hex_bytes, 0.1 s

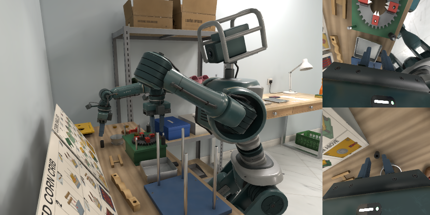R -329 372 1057, -18 98 -3, -15 1 99, 33. L -23 292 861, -1 100 0, 91 1 42, 30. Base. Camera 455, 0 22 98, 100 2 0

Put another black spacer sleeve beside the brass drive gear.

7FC802840800800800B3D800800800800800800BAB800800800
